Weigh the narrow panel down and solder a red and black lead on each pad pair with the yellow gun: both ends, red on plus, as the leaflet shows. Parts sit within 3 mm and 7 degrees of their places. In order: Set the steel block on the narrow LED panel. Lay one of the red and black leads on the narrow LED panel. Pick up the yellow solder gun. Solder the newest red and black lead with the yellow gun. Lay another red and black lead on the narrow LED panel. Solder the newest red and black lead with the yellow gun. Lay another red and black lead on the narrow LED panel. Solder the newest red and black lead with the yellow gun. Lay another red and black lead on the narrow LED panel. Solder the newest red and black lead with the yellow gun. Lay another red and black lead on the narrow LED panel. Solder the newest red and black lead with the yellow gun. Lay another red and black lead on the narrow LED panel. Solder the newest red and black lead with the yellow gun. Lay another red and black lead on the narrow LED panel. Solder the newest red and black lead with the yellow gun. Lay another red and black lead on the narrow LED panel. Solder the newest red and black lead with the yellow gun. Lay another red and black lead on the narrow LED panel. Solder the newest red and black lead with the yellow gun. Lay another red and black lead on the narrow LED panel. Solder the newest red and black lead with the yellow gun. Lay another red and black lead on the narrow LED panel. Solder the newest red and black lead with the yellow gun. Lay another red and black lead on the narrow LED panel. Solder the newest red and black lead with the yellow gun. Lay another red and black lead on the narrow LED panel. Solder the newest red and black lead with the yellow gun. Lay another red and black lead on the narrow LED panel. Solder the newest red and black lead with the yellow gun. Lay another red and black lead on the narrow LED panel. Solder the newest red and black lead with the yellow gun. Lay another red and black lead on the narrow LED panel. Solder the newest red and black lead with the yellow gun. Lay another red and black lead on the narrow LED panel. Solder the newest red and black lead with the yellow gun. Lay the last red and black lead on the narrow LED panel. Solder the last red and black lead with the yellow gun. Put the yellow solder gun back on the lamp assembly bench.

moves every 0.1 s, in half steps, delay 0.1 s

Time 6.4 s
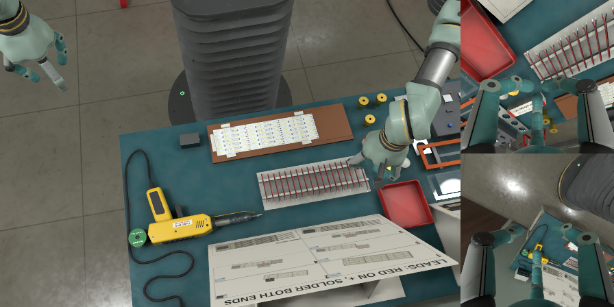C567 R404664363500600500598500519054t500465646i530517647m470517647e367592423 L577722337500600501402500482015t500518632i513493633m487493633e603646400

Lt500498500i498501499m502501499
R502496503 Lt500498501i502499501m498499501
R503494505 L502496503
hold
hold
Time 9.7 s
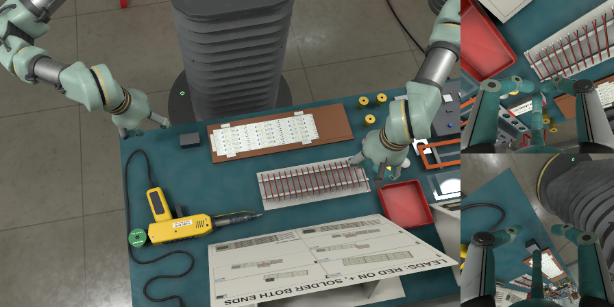C567 R447717363519597517565475571054t500465646i530517647m470517647e374670386 L577721337500600501402500482013t500514633i513493633m487493633e604646400

R591488491480460513500e594484418
R578486493480464513500e585474430
R566486495482468512500
R554484495484474513500
R544486496486478512500
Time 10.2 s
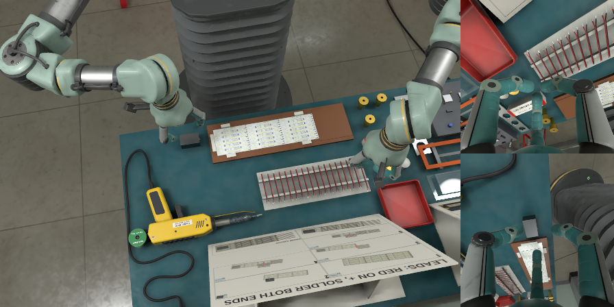C567 R464715360505600506544492589054t500465646i530517647m470517647e393665370 L577721337500600500402500482013t500514633i513493633m487493633e604646400

R532488496487484509500
R520492498491488505500
R512494500495492503500
hold
R501496502
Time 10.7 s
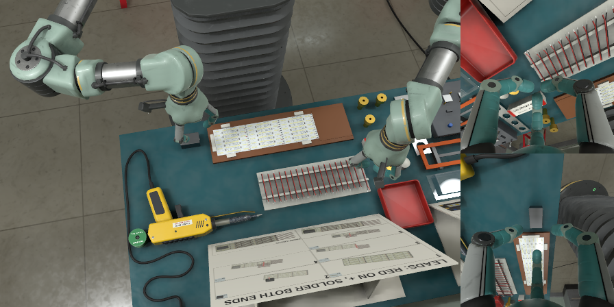C567 R469714359500600500536500593054t500465646i530517647m470517647e400661366 L577721337500600500402500482013t500514633i513493633m487493633e604646400

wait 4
R498498501
hold
hold
hold
R497518502
R493538499
R493566499
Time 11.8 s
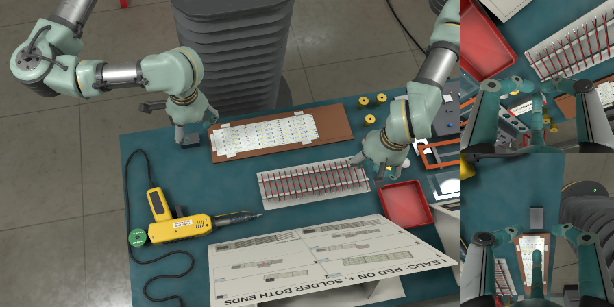C567 R468717359500600500536500593054t500465646i530517647m470517647e399663367 L577721337500600500402500482013t500514633i513493633m487493633e604646400

R494580497
R496578500
R498562501
R499534503
hold
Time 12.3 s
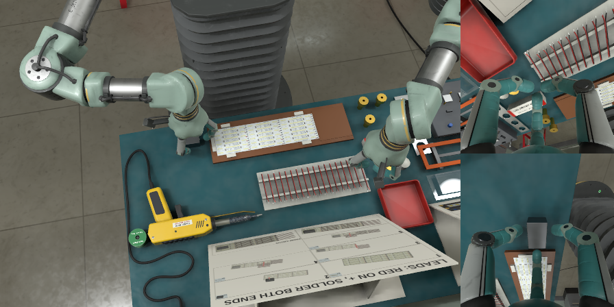C567 R467732358500600500536500593054t500465646i530517647m470517647e398672369 L577721337500600501402500482013t500514633i513493633m487493633e604646400

hold
Rt500503500i496498500m504498500
Rt500511500i489494500m511494500
Rt500511500
Rt500511500i489494500m511494500
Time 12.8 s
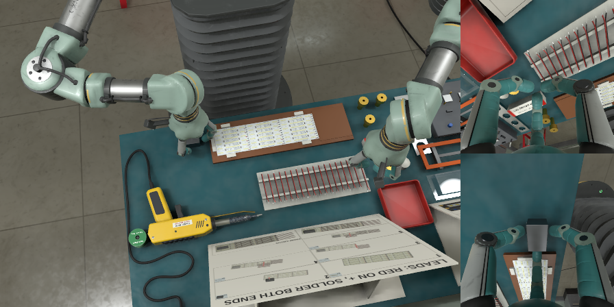C567 R467732358500600500536500593036t500473646i523513647m478512647e398673370 L577721337500600500402500482013t500514633i513493633m487493633e604646400

Rt500502501i499500500m505497500
Rt500502499i496497498m503498498
Rt500507497i489493495m509495495
Rt500510495i486491493m512494493
Ri487492494m511494495
R498498501i488492494
